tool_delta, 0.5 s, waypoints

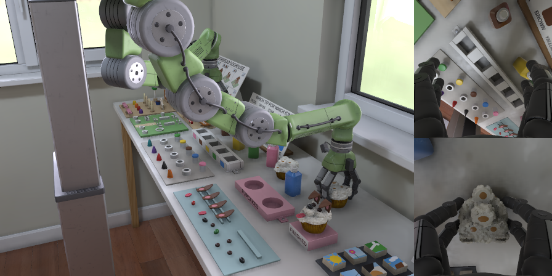R 374 613 1048, 0 100 0, 94 0 33, 55, tips 18 -35 146, 18 36 147, -18 36 147, -18 -36 147. L 5 476 1566, 0 100 0, 94 0 -34, 126, tips 18 74 147, 18 -74 147, -18 -74 147, -18 74 147. Base. Camera 639, -1 37 93, 100 2 0

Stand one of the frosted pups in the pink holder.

R500500500500500500477t500507499i500490499m500490499r500510499 L500500500 B499500500
